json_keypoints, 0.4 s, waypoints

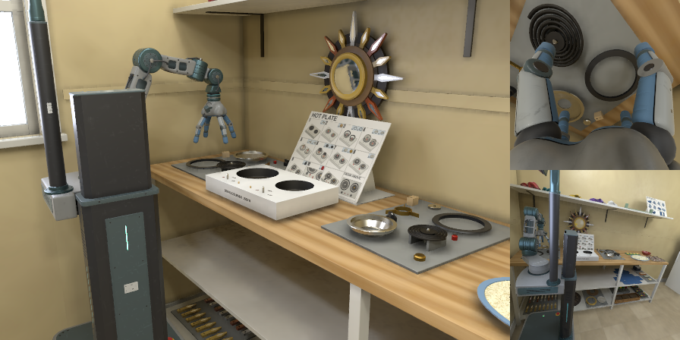R 153 -522 146, 0 0 -100, 100 2 0, 160, tips 0 -93 158, 93 0 158, 0 93 158, -93 0 158. Base. Camera -1624 366 505, 83 -51 -25, -53 -85 -2
{"arm": {"points": [153.3, -521.7, 266.4, 62.8, -523.5, 146.7, 243.2, -520.3, 146.2], "thumb": [0.0, -93.3, 157.5], "index": [93.1, 0.0, 157.6], "middle": [0.0, 93.2, 157.6], "ring": [-93.2, 0.0, 157.6]}, "base": [0.0, 0.0, 0.000]}

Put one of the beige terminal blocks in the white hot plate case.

{"arm": {"points": [151.8, -522.1, 266.3, 61.5, -523.9, 146.4, 241.9, -520.7, 146.2], "thumb": [0.0, -93.3, 157.6], "middle": [0.0, 93.1, 157.6], "ring": [-93.1, 0.0, 157.6]}, "base": [70.9, 1.5, 0.043]}
